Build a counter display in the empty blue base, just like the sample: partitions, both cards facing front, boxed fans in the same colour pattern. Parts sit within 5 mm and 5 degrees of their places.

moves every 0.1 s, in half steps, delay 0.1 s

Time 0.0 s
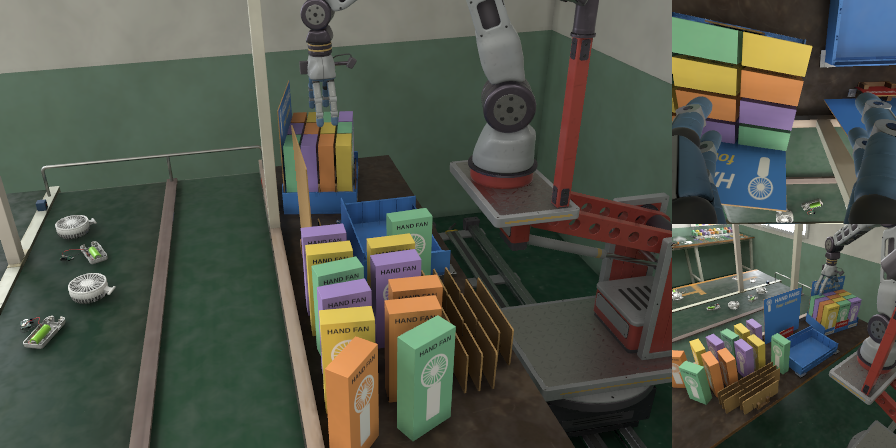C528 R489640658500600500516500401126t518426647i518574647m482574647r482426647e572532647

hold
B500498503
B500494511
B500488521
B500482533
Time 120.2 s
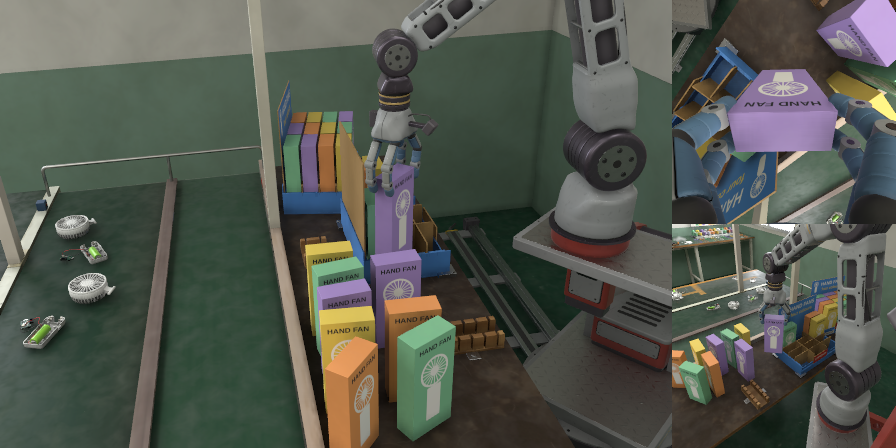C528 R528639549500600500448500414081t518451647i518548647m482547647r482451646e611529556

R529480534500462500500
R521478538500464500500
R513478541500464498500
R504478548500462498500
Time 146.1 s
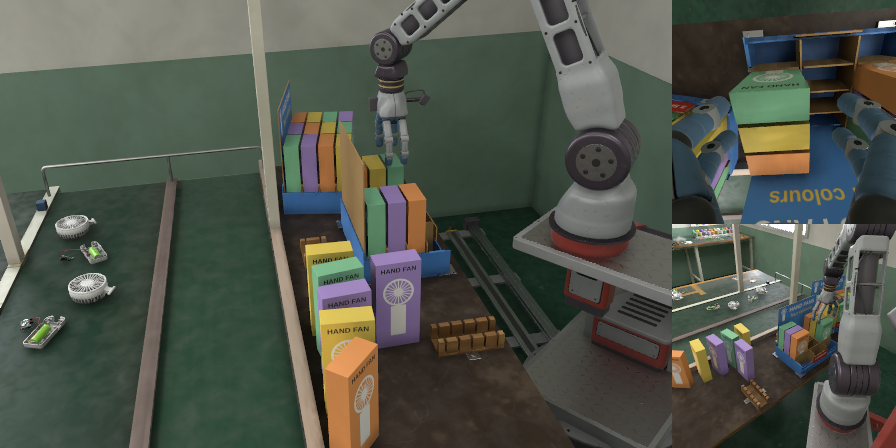C528 R530651617500600500508500400098t518443646i518557647m482557647r482443646e599534576

R495502386500532500500
R495502386498534500500
R495502386498534500500
R495504388498532500500
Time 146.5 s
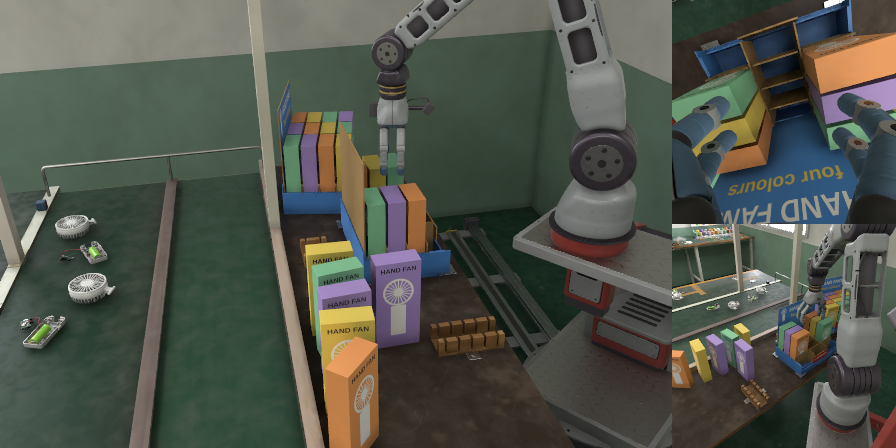C528 R529650593500600500484500401098t518443646i518557647m482557647r482443646e603531567

R495502388498532500500
R493504388498534500500
R489502387498534500500
R487504387498534500500
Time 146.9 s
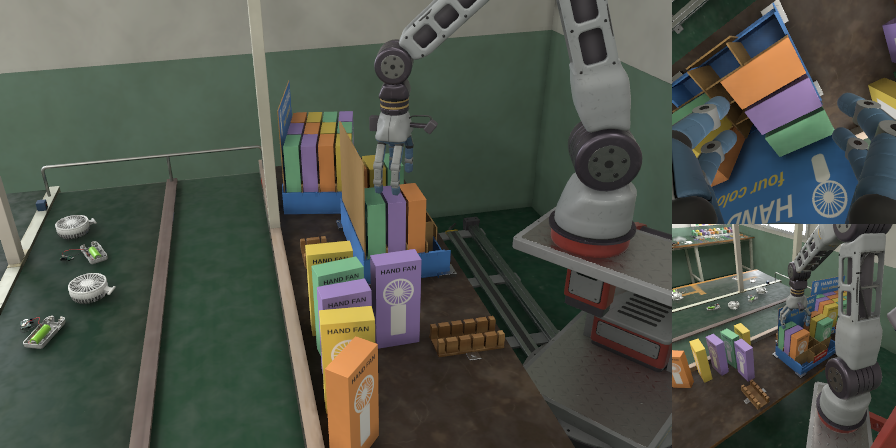C528 R528651570500600501461501408098t518443646i518557647m482557647r482443646e604531560

R481504389498534500500
R475502390498534500500
R469502390498534500500
R463504393498534500500
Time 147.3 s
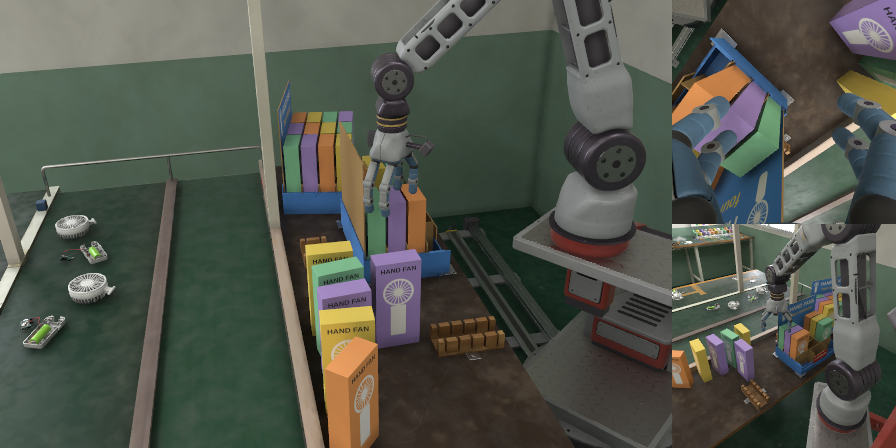C528 R524651546500600500440500420098t518443646i518557647m482557647r482443646e599532553

R458504395498534500500
R456502395498534500500
R456502395498534500500
R456504395498534500500
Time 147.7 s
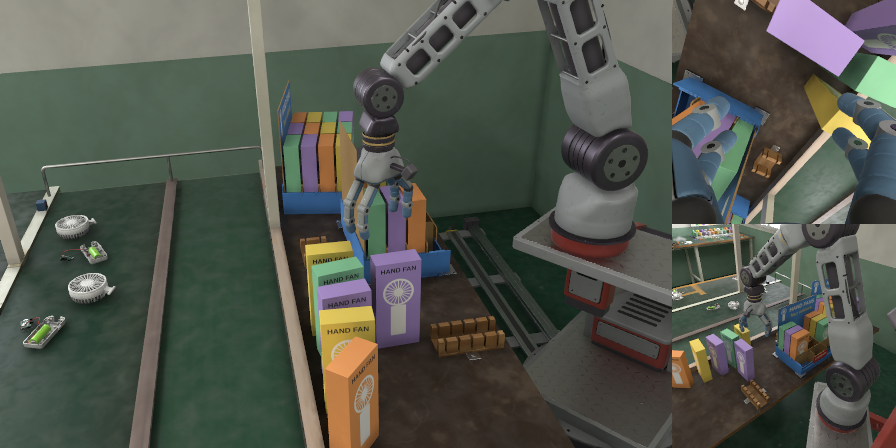C528 R516652523500600500422501437098t518443646i518557647m482557647r482443646e590536544

R456504395498532500500
R456504393500532502500
R456504393500534502500
R458506399498532500500
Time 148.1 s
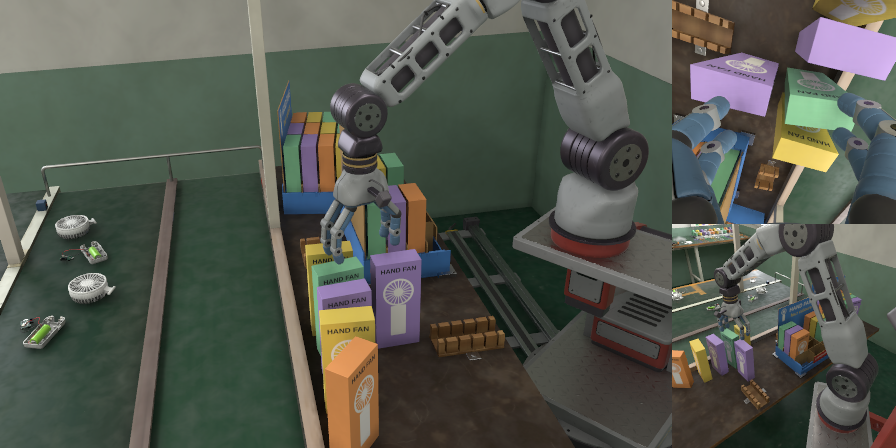C528 R507653501500600501409500458098t518443646i518557647m482557647r482443646e581543533

R466516420498526500500
R476526444498518500500
R488522471
hold
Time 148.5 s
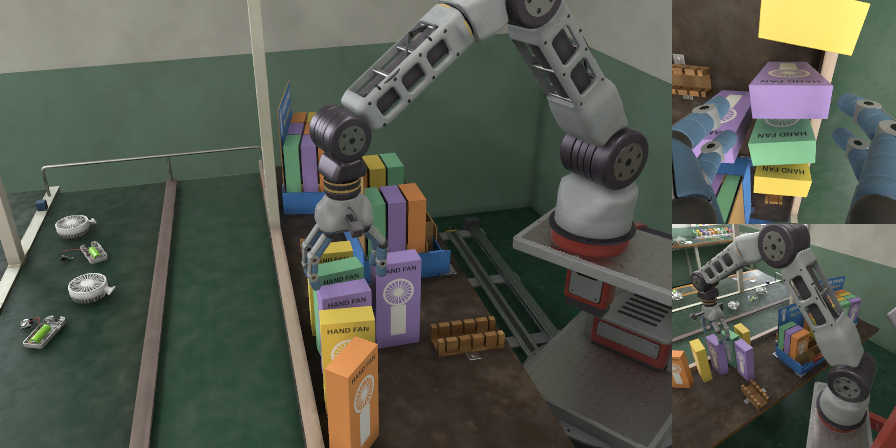C528 R501657486501600500404501474098t518443646i518557647m482557647r482443646e575550526

R500500500
hold
hold
hold
R500528500500502500500t500507500i500497500m500497500r500504500
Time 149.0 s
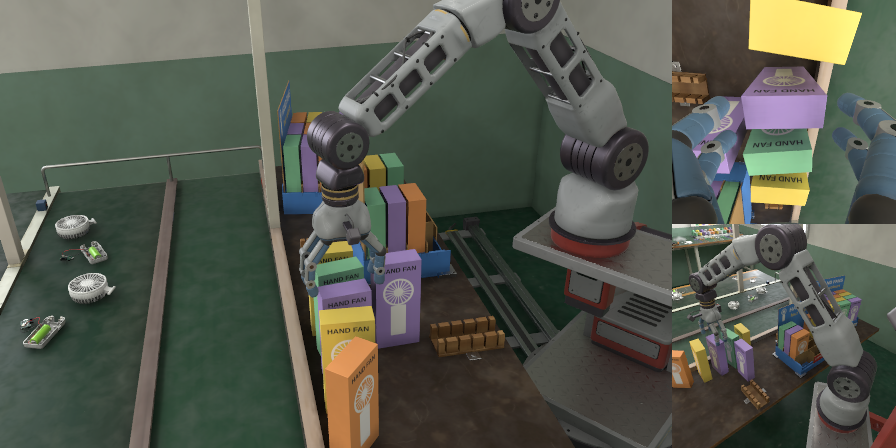C528 R500657485500600500404500474098t518443646i518557647m482557647r482443646e575550526

R500554500t500508500i500495500m500496500r500506500
R500552500t500506500m500496500r500506500
R500528500t500501500i500495500m500496500r500506500
Rt500495500i500495500m500496500r500506500
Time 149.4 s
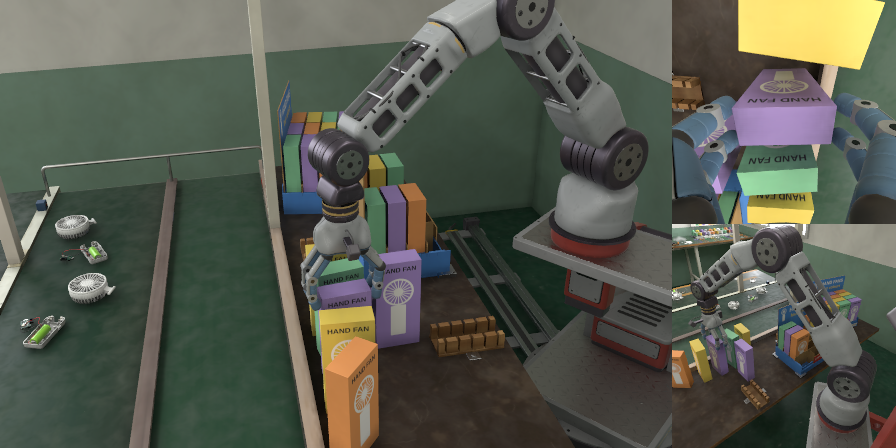C528 R500666485500600500403500475087t518450646i518553647m482553647r482449646e572553524

R500504500i500495500m500496500r500506500
Ri500501500m500495500r500501501
Rt500505500i500494500m500495500r500507500
R500500500t500512500i500486500m500487500r500515500
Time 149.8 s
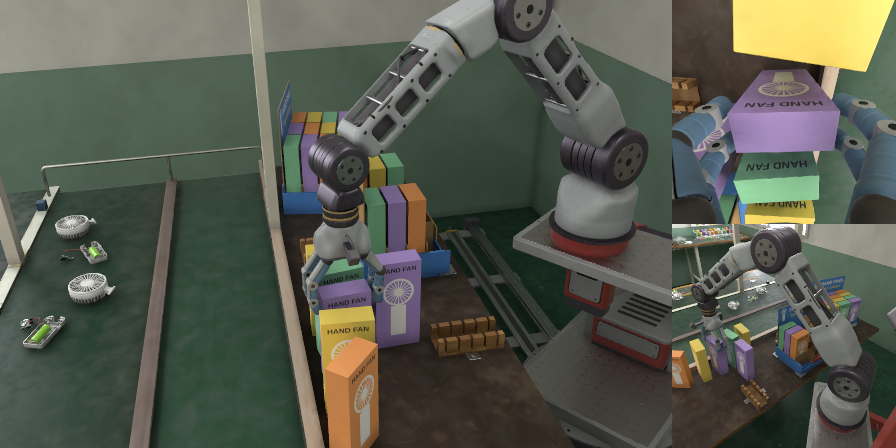C528 R500667485500600500403500475089t518446647i518551647m482550647r482449646e571553524

Rt500517500i500477499m500479499r500524499
Ri500477499m500478499r500524499
Rr500524498
hold
R500496500
R500470500
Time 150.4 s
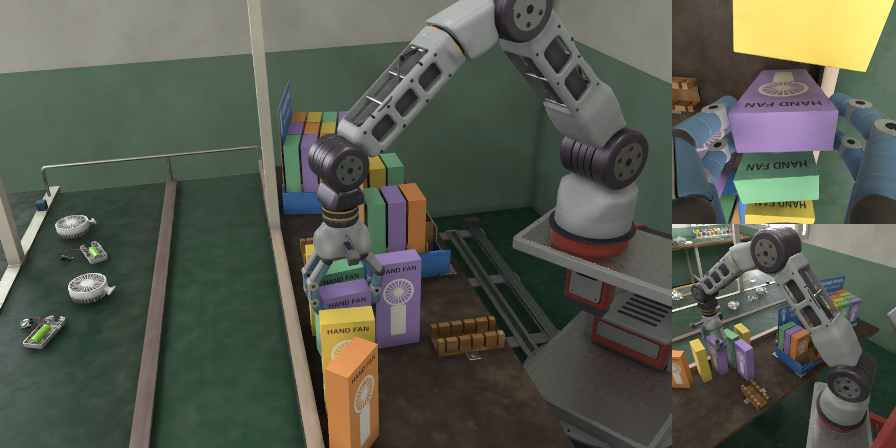C528 R500667485500600500403500475081t518451647i518548647m482548647r482452647e571553524

R500436500
R500406500
R500392500
R500386500
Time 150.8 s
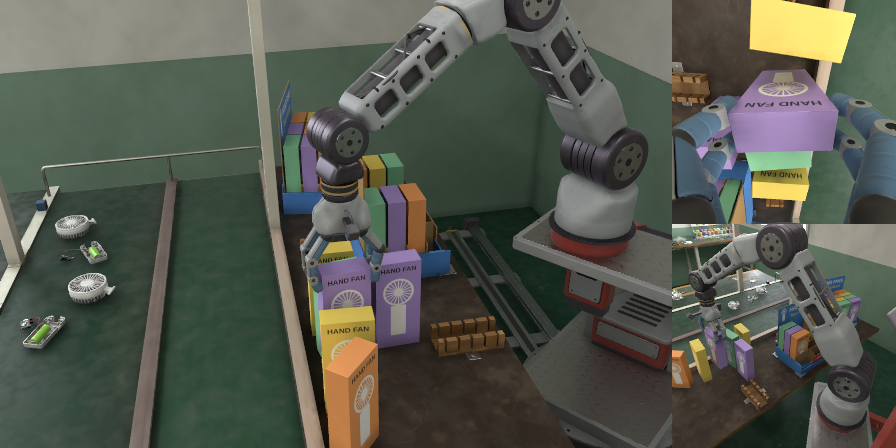C528 R500649485500600500403500474081t518451647i518548647m482548647r482452647e577548527

R500386500
R500386504
R505388514502496500500
R517400535502488500500
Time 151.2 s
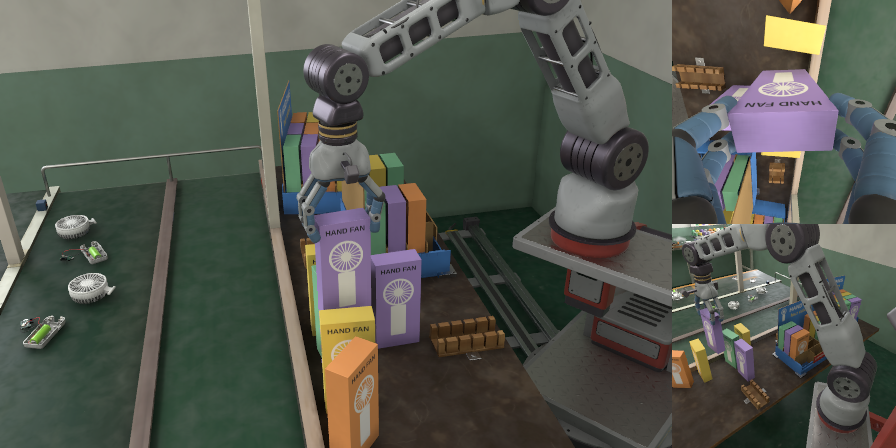C528 R501626487500600500404500473081t518451647i518548647m482548647r482452647e583543531

R528414556500482500500
R540438577500476500500
R547460591500472500500
R552474596500470498500
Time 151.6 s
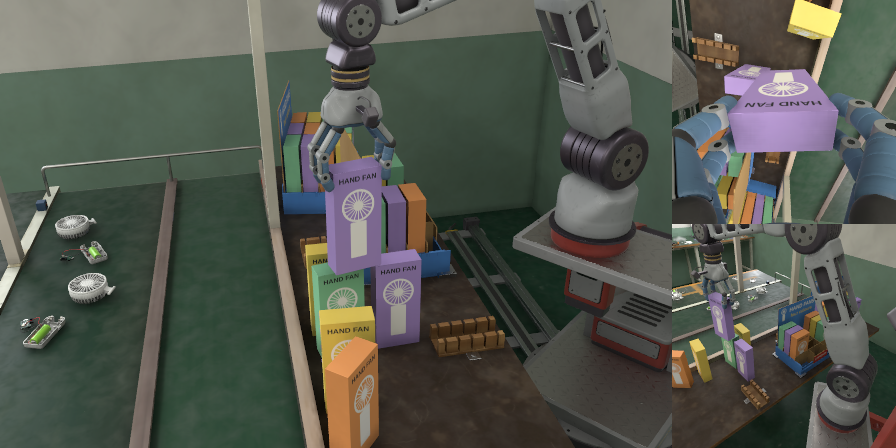C528 R508612501500600500409499458081t518451647i518548647m482548647r482452647e595535540

R552480600500468498500
R552484600502468500500
R552484600502468500500
R550484598502468500500
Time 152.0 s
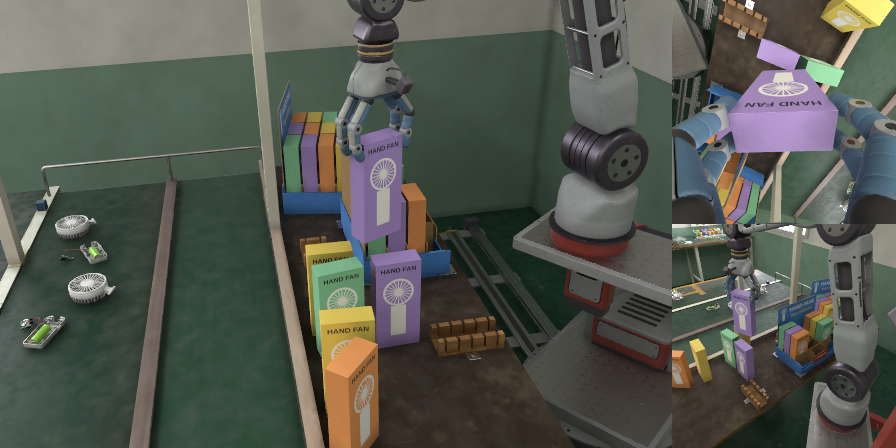C528 R519608522500600500421500438081t518451647i518548647m482548647r482452647e609529550

R550484600502468500500
R550484600502468500500
R546486603500468498500
R542490605500468498500
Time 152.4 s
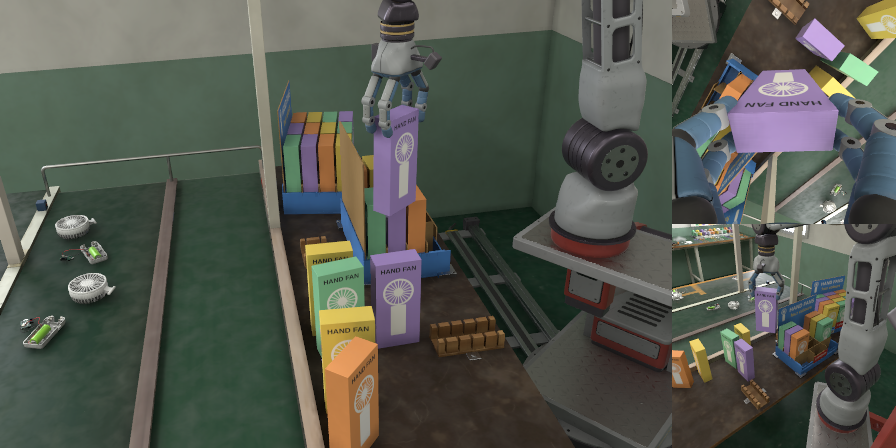C528 R529605544500600499438499422081t518451647i518548647m482548647r482452647e623527556

R536492605502468500500
R531496608502468500500
R525500610502468500500
R521504611502468500500
